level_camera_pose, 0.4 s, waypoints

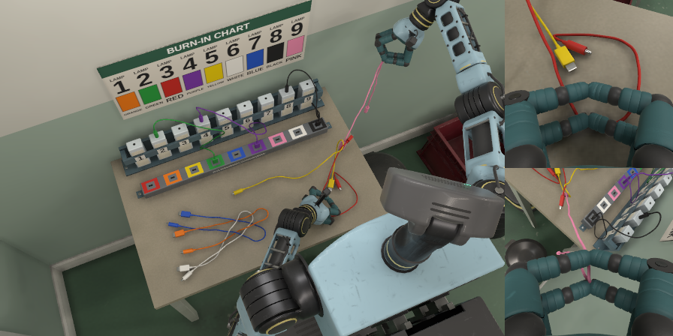R 354 1052 805, -50 83 -26, -83 -37 42, 0, tips 19 -4 109, 19 6 110, -19 6 110, -19 -5 109. L 211 1313 478, 52 68 51, 69 0 -72, 0, tips 19 5 109, 19 -6 109, -19 -6 107, -19 5 108. Base. Camera 2125, -1 91 41, 100 1 0
R588763451450583474417463542000t500500500i500500500m500500500r500500500 L553828370552568551569500428000t500500500i500500500m500500500r500500500 B500500500

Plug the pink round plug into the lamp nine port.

R588762451t500507495i500489491m500489491r500509493 L553829369553568551569500428000t500495497i500508495m500507496r500493496
